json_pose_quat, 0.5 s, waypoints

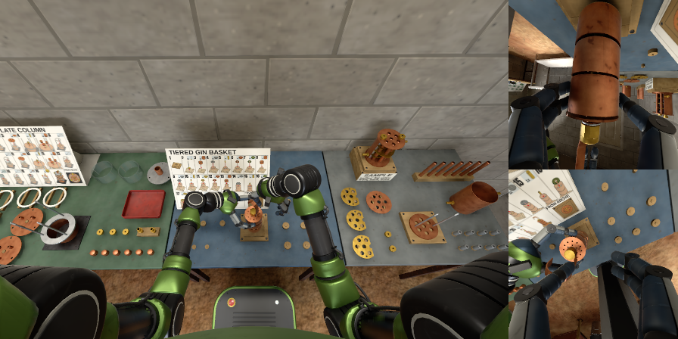R 405 -51 276, 1 0 -100, -34 -94 0, 52, tips 0 -36 146, 12 34 147, -12 34 146. L 418 1 150, -29 -82 -50, 94 -33 0, 58, tips 0 39 145, 12 -37 146, -12 -35 146. Base. Head 0 58. Camera 101 0 1000, 53 0 -85, 0 -100 0
{"right": {"position": [0.405, -0.051, 0.276], "rotation": [0.001, -0.985, 0.171, -0.004], "gripper": 0.052, "thumb": [0.000, -0.036, 0.146], "index": [0.012, 0.034, 0.147], "middle": [-0.012, 0.034, 0.146]}, "left": {"position": [0.418, 0.001, 0.150], "rotation": [0.289, 0.708, 0.499, -0.408], "gripper": 0.058, "thumb": [0.000, 0.039, 0.145], "index": [0.012, -0.037, 0.146], "middle": [-0.012, -0.035, 0.146]}, "base": [0.000, 0.000, 0.000], "head": [-0.001, 1.013]}

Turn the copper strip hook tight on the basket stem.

{"right": {"position": [0.398, -0.014, 0.275], "rotation": [0.000, -0.985, 0.170, -0.003], "gripper": 0.051, "thumb": [0.000, -0.034, 0.146]}, "left": {"position": [0.419, 0.002, 0.149], "rotation": [0.290, 0.708, 0.499, -0.407], "gripper": 0.043, "thumb": [0.000, 0.013, 0.139], "index": [0.012, -0.014, 0.141], "middle": [-0.012, -0.013, 0.140]}}
